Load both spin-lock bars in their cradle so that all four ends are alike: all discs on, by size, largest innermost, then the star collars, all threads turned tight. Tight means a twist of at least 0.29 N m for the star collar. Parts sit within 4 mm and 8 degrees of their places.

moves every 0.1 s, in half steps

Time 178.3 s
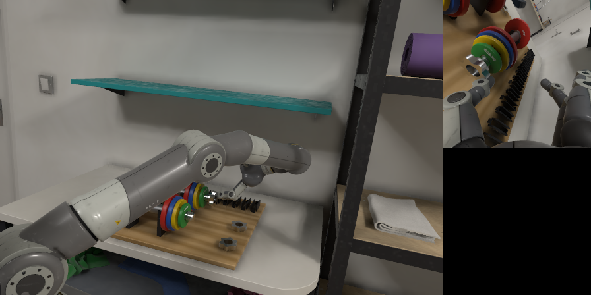C514 R508598522417544535489426566096t500441676i530619662m500560678r470624658e493553432

R490532475t500492499
R487522467t500492499
R487512463497500499500t500493499
R486502461
R487494463t500498500e486462483
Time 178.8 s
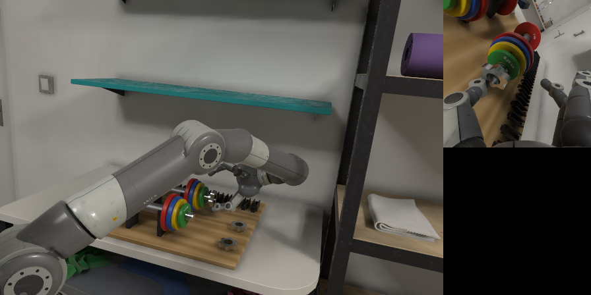C514 R505605514417544535488426566104t500433675i530619662m500560678r470624658e492545427

R489484466t500501500e487466485
R489476474e487470485
R491470480t500503500
R494464487t500504500
R498462497498498501500
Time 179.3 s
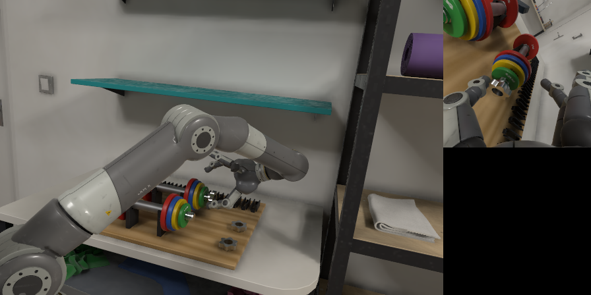C514 R502598508417544535488426566104t500433675i530619662m500560678r470624658e488537422

R502464506t500505501
R504468517
R504472524t500505501
R507478532t500507500
R508488529t500509500
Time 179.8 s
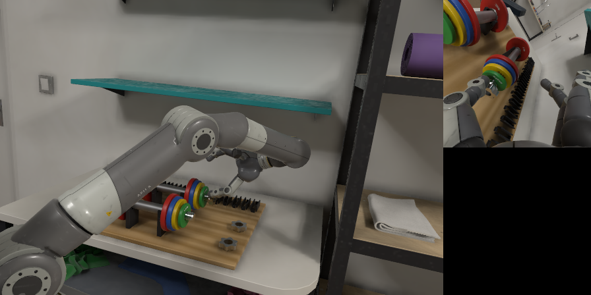C514 R503590510417544533489428568107t500431676i530619662m500560678r470624658e488539424

R508500522t500512501
Rt500511501
R498512511t500508501
Rt500503500
Rt500498500
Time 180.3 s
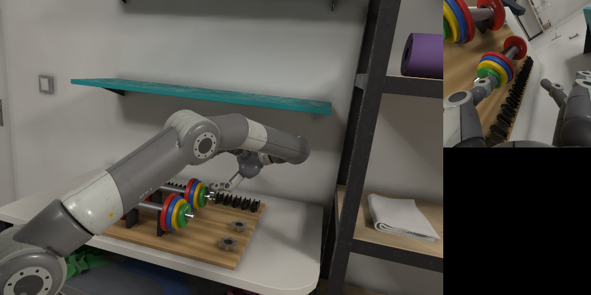C514 R503588514417544533488428568091t500446676i530619662m500560678r470624658e489541426

Rt500495500
R505504507t500493500
R510508522t500492500
R512514531t500491500
R508520533t500492500
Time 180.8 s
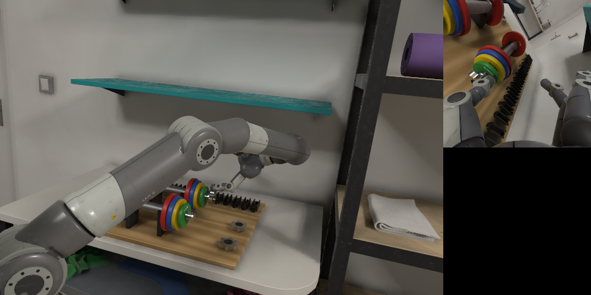C514 R505589518417544533488427567096t500441676i530619662m500560678r470624658e490546429

R507530527502498499500
R506540520t500493499
R504544509t500492499
R499542498t500490499
R495542489t500489499
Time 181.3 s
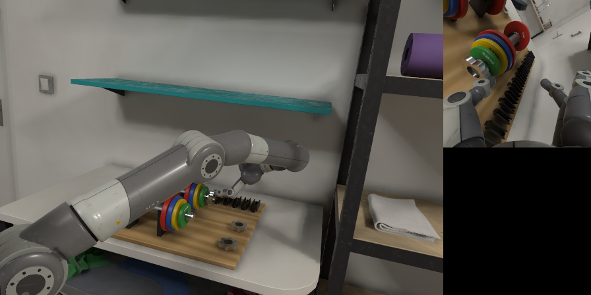C514 R506598523416544532487426566095t500442676i530619662m500560678r470624658e493554433

R494538480t500488499
R490528471t500488499
R488518465t500491499e489462484
R487508463
R485500464t500498500
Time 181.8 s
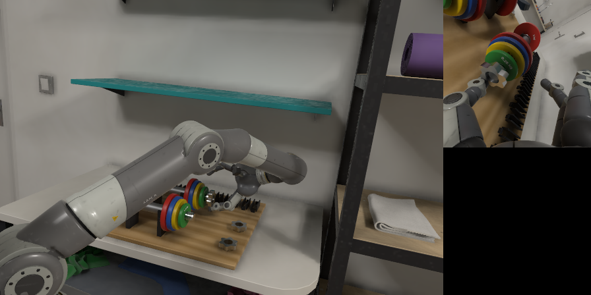C514 R504605516416544533487426566106t500431675i530619662m500560678r470624658e491546429

R486488466t500501500
R488478469t500503501
R491472477t500505501
R493466486498498501500t500506501
R495462493t500507501
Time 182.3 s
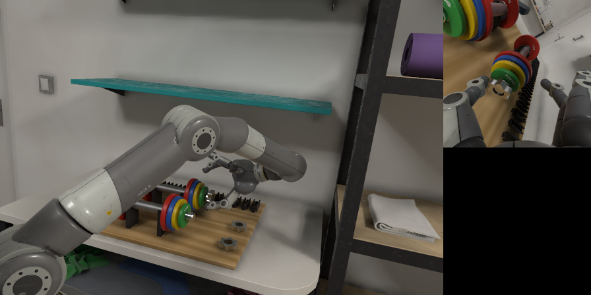C514 R501600508417544533488426566107t500431675i530619662m500560678r470624658e488538423

R499462503t500507500
R502466513t500507500
R505470521500498500500t500507500
R508476529t500507500
R511486536t500509500
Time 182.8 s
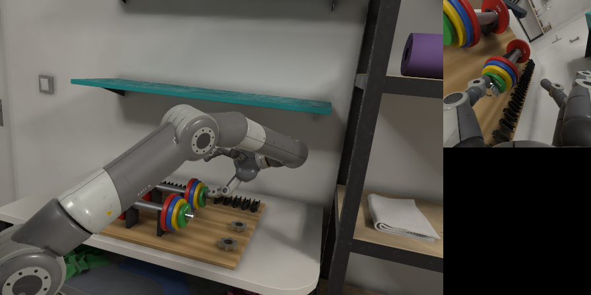C514 R501589511416544532488427568105t500432675i530619662m500560678r470624658e488539424

R513498544t500511501
R513518547t500510501
R508528543
R506530530t500497500
R506534520504500499500t500494500
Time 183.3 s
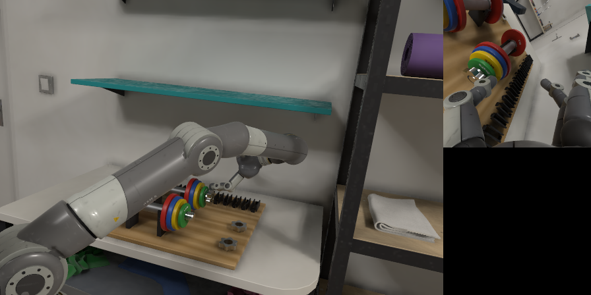C514 R503592521416544531487427567092t500445676i530619662m500560678r470624658e491550432

R506536513t500494500
R503538505t500493500
R498542497t500492500
R494540485500500500500t500490500
R492532474t500488499
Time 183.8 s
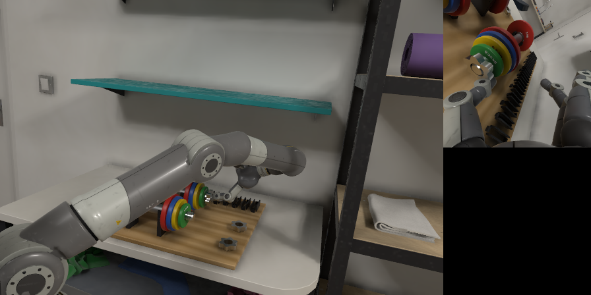C514 R504600523416544531486426566093t500444676i530619662m500560678r470624658e492553433

R489522466t500489499e490466485
R486512461t500490499
R484500463
R488492465497500499500
R490484468t500500499
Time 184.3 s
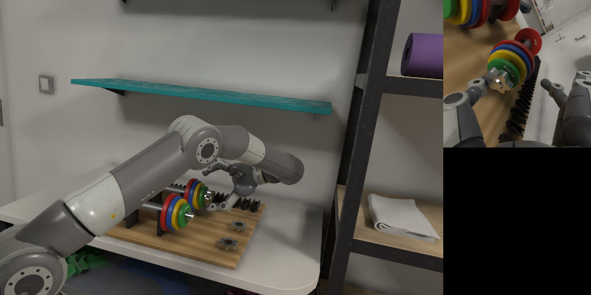C514 R500604513416544532486426566106t500431675i530619662m500560678r470624658e490543427

R491476472t500502500
R491468480t500504500
R493464490t500505501
R497462499t500506501
R501464509498498501500t500506501
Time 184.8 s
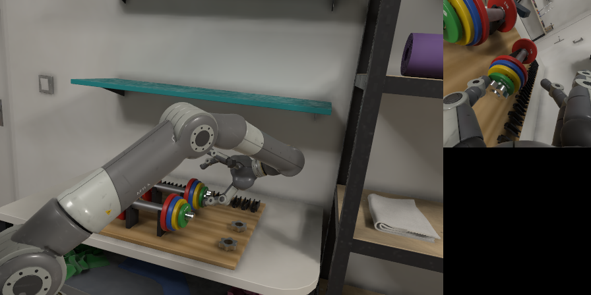C514 R499595509416544531486426566105t500433675i530619662m500560678r470624658e487536423

R504468517t500506501
R505474525t500506500
R505480525t500508500
Rt500510500
Rt500511501
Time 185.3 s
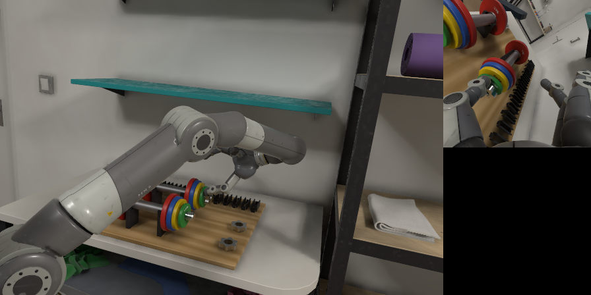C514 R499588512415544530487428569104t500433675i530619662m500560678r470624658e488539425

Rt500510501
Rt500509501
R498508508t500508500
hold
R499508516
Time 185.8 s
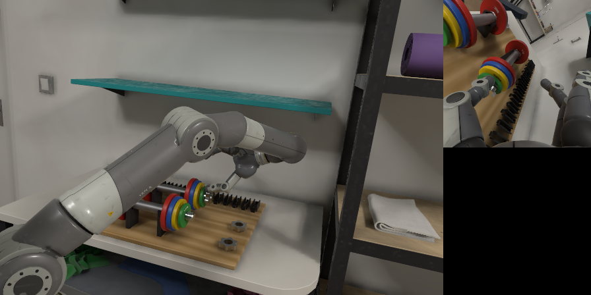C514 R500588513415545529486428568095t500442676i530619662m500560678r470624658e488539426

R505506528507498500500t500502501
R512506535t500499501
R511510534t500497501
R509518530t500496500
R507528527t500496500
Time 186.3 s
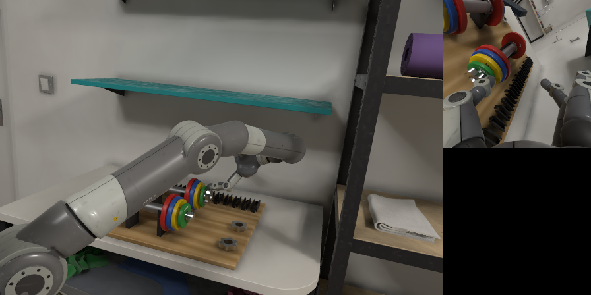C514 R502591521415544529485427566095t500443676i530619662m500560678r470624658e491549432

R505536518t500495500
R502538511t500494500
R498540501t500492499
R495540489t500491499
R492536478t500490499
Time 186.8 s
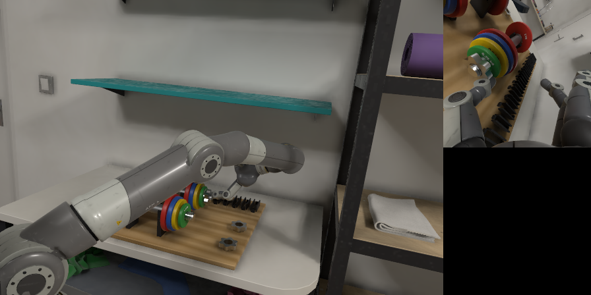C514 R502600523415544530485426566095t500443676i530619662m500560678r470624658e492553433

R490526471t500489499e492470488
R488518465497500499500t500491499
R486506461t500494499
R486498461
R488488465t500499500
